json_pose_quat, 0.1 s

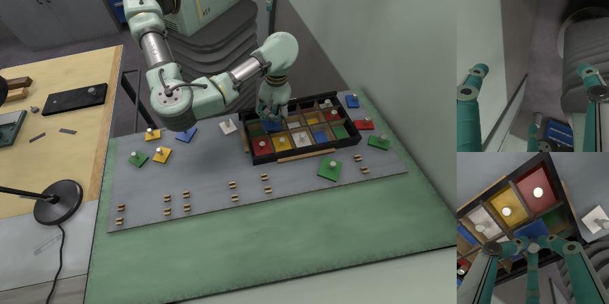R 448 -137 119, 0 0 -100, -99 16 0, 15, tips 0 -15 146, 14 8 146, -13 7 146. L 264 159 353, -12 39 -91, 4 -92 -39, 142, tips 0 82 147, 71 -41 147, -71 -41 147. Base. Camera 690 -552 679, -41 33 -85, 75 65 -11
{"right": {"position": [0.448, -0.137, 0.119], "rotation": [0.002, 0.646, -0.763, 0.001], "gripper": 0.015, "thumb": [0.000, -0.015, 0.146], "index": [0.014, 0.008, 0.146], "middle": [-0.013, 0.007, 0.146]}, "left": {"position": [0.264, 0.159, 0.353], "rotation": [0.200, -0.978, -0.033, 0.052], "gripper": 0.142, "thumb": [0.000, 0.082, 0.147], "index": [0.071, -0.041, 0.147], "middle": [-0.071, -0.041, 0.147]}, "base": [0.000, 0.000, 0.000]}

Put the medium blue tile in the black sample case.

{"right": {"position": [0.457, -0.116, 0.113], "rotation": [-0.003, 0.652, -0.758, -0.001], "gripper": 0.000, "thumb": [0.000, -0.006, 0.142], "index": [0.003, 0.001, 0.140], "middle": [-0.003, 0.001, 0.141]}}
